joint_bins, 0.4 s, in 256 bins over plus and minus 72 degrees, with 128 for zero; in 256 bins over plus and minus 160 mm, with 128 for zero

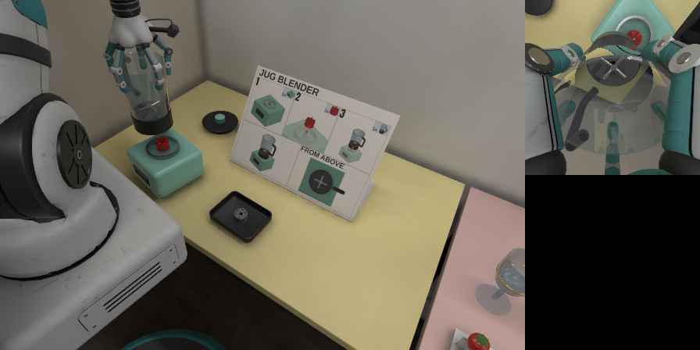R joints -48 29 102 0 48 -115, 423 398 297, 0 0 -100, -95 30 0, 110, tips 0 -64 147, 62 -21 146, 38 52 146, -35 49 147, -57 -19 147. Torso joints 830. Base. Camera 39 -332 718, 55 46 -70, 67 -74 3

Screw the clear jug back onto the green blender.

132 119 144 128 120 123 153 128 128 128 128 128 128 128 128 128 128 128 128 128 128 128 128 128 128 128
